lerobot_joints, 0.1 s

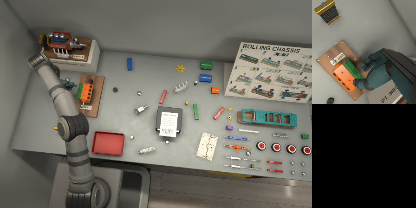R joints -5 58 48 55 -45 87 -51, 519 182 127, 4 -71 -70, -8 70 -71, 30, tips 12 18 104, 18 60 105, 3 61 106. Torso joints 521. Base. Camera 143 -255 1153, 31 3 -95, 11 -99 0
{"j1.pos": -4.9, "j2.pos": 58.1, "j3.pos": 47.8, "j4.pos": 55.2, "j5.pos": -45.3, "j6.pos": 86.7, "j7.pos": -51.5, "grip.pos": 37, "thumb_x.pos": 12.5, "thumb_y.pos": 17.9, "thumb_z.pos": 104.1, "index_x.pos": 17.6, "index_y.pos": 60.0, "index_z.pos": 105.1, "middle_x.pos": 3.4, "middle_y.pos": 60.8, "middle_z.pos": 105.5, "t1.pos": 520.6, "forward.pos": 0.0, "left.pos": 0.0, "turn_left.pos": 0.0}

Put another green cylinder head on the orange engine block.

{"j1.pos": -5.3, "j2.pos": 57.7, "j3.pos": 47.9, "j4.pos": 53.9, "j5.pos": -44.9, "j6.pos": 88.2, "j7.pos": -52.1, "grip.pos": 38, "thumb_x.pos": 12.6, "thumb_y.pos": 16.9, "thumb_z.pos": 104.6, "index_x.pos": 17.5, "index_y.pos": 59.7, "index_z.pos": 105.0, "middle_x.pos": 3.4, "middle_y.pos": 60.0, "middle_z.pos": 105.5, "t1.pos": 520.5, "forward.pos": 0.1, "left.pos": -0.1, "turn_left.pos": 0.0}
